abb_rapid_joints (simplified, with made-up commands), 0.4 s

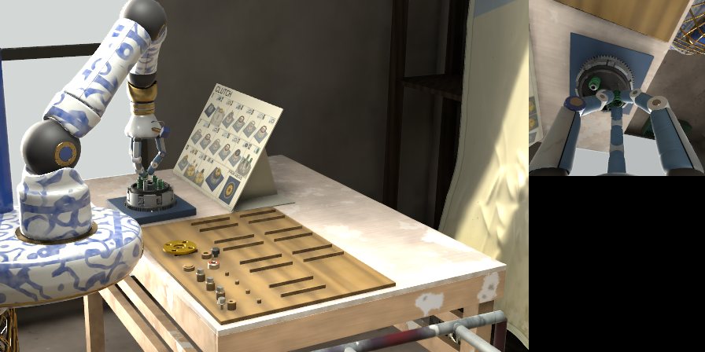R joints -33 43 46 97 -36 56 -90, 264 442 122, -1 0 -100, -100 -4 1, 13, tips 0 -13 146, 12 7 146, -13 8 147. Torso joints 531. Base. Camera 144 -1590 708, 20 94 -29, 98 -21 1
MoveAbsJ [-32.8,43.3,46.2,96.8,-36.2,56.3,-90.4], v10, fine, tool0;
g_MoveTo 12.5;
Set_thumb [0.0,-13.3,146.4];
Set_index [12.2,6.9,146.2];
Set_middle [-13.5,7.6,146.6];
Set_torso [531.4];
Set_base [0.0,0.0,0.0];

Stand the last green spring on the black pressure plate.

MoveAbsJ [-32.2,43.6,46.3,96.6,-36.0,56.1,-91.0], v10, fine, tool0;
g_MoveTo 0.0;
Set_thumb [0.0,-8.0,144.3];
Set_index [5.4,3.3,143.0];
Set_middle [-4.9,3.0,142.4];
Set_base [-0.1,0.0,0.0];
